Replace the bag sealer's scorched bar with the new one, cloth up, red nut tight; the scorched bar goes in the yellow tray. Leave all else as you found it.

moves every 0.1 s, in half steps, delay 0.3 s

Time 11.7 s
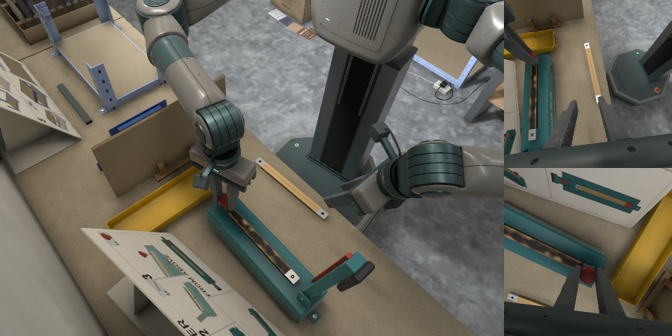C555 R488692359499600500410500543028e454624438 L548672353469588536576500565040e653616336

hold
R499490504
hold
R499490504500502500511
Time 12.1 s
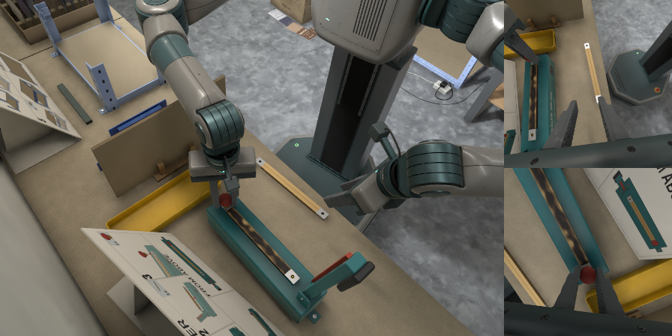C555 R488692359500600500401500487028e454623438 L548672353469588536576500565040e653616336

R499494504500516500500
R501502506501536498500
R501508506501574498500
R500506503501606498500
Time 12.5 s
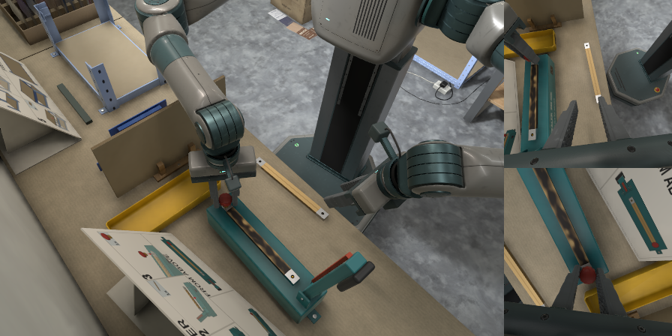C555 R488691359500600499401500487039e454623438 L548672353469588536576500565040e653616336

R500502503500628500500
R500500503500636500500
R502498504500640500500
R500498503500640500500
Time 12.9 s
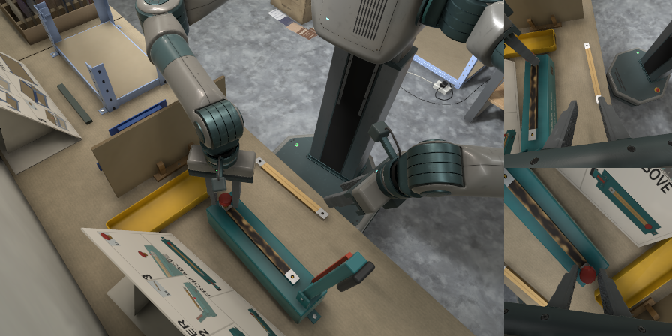C555 R488692359500600500403500523039e454624438 L548672353469588536576500565040e653616336

R500496503500640500500e505516497
R500496503500638500500
R500498503500638500500
R500498503500638500500
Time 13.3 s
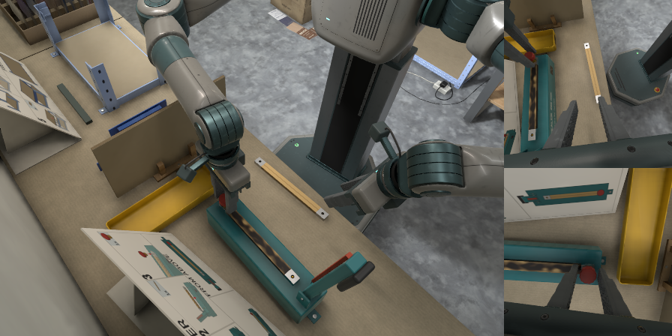C555 R488692359500600500459500591039e454625438 L548672353469588536576500565040e653616336

R500498503500640500500
R499498504500640500500
R499498504499640502500
R499498504499638502500
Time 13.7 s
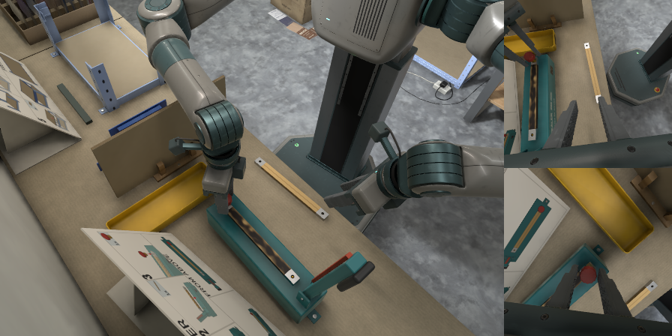C555 R488692359500600500530500595039e455627438 L548672353469588536576500565040e653616336

R500498503500638500500
R500498503500640500500
R500498503500640500500
R500498503500640500500
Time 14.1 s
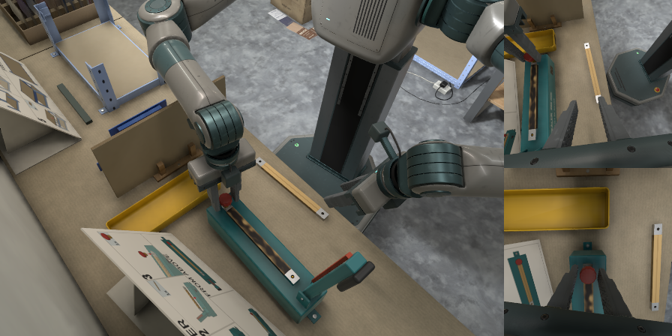C555 R488692360500600500594500533039e455629438 L548672353469588536576500565040e653616336

R500498503500638500500
R500498503500638500500
R500498503500638500500e508522496
R500498503500640500500
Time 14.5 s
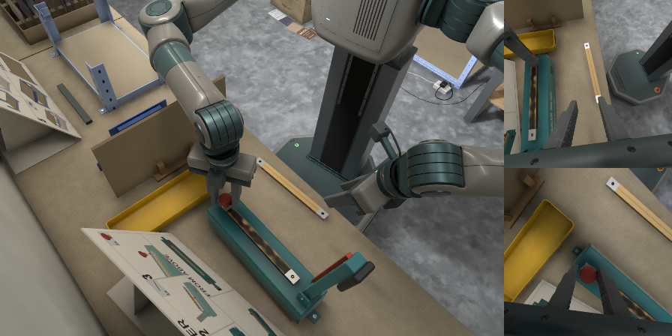C555 R488692359500600500592500461039e455630438 L548672353469588536576500565040e653616336

R500498503500640500500
R500498503500640500500
R500498503500638500500
R499498504502632501500
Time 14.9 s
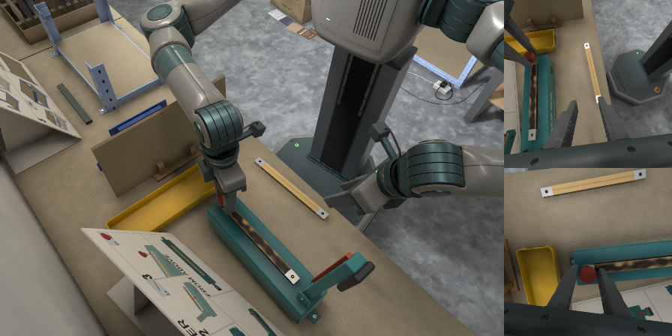C555 R488692359500600500534500406039e455633438 L548672353469588536576500565040e653616336

R499498504502594501500
hold
hold
R500498503500502500461
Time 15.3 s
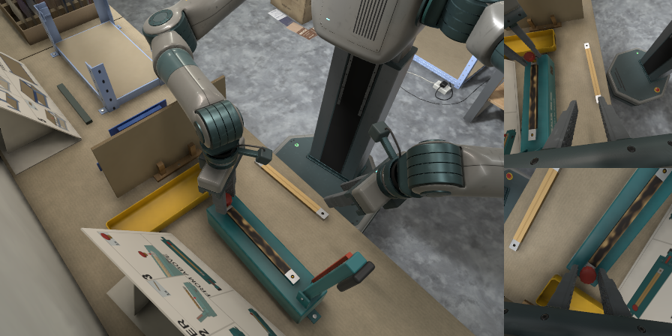C555 R488692360500600500447500415039e456637438 L548672353469588536576500565040e653616336

hold
hold
hold
R500496503498498499500
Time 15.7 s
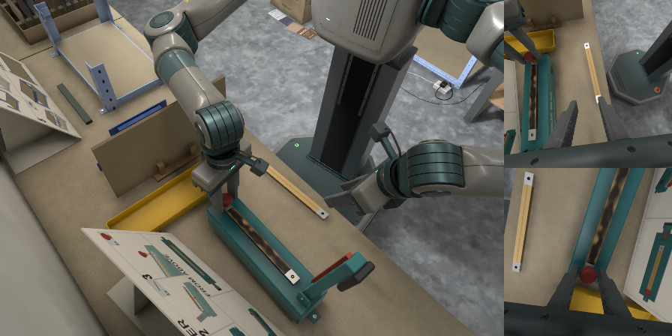C555 R488692359500600500437500423029e457637438 L548672353469588536576500565040e653616335

R500492503498484499500
R500488503500462500500
R500488503500426500500
R500488503498394499500
R500488503498372499500
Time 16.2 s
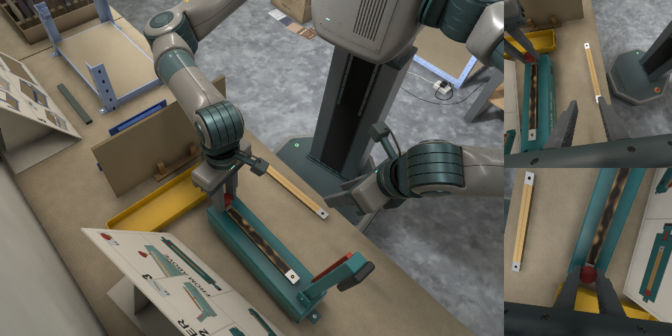C555 R488692359500600500440500420029e456636438 L548672353469588536576500565040e653616335

R500488503498362499500
R500488503498360499500
R500488503500360500500
R500488503500360500500
